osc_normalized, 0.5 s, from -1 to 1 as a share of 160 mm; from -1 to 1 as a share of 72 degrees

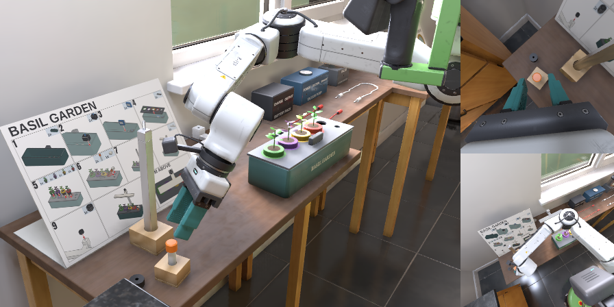R 762 368 117, 37 34 -87, 68 -73 1, 44. Base. Camera 423 976 604, 33 -83 -44, -93 -38 2

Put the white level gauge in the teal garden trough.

[0.022, 0.033, -0.054, -0.001, 0.003, 0.000, 0.07, 0.000, 0.000, 0.000]
